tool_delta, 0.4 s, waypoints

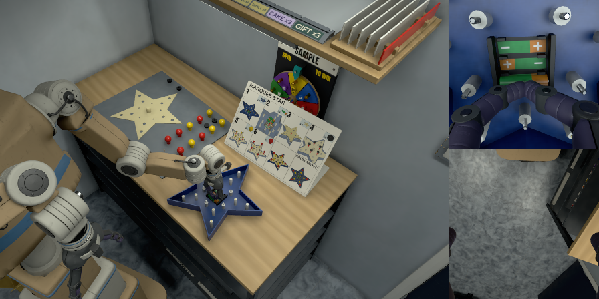R -265 742 278, 0 100 0, 41 0 91, 126, tips 0 -74 146, 0 74 147. L -30 1126 698, 1 100 0, 72 0 -69, 0, tips 0 6 144, 0 -4 144. Base. Camera 1158, 1 77 64, 100 -1 0

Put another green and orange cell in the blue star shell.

R502500499500500500500 L484462468500500521515t500511502i500487502 B500500500
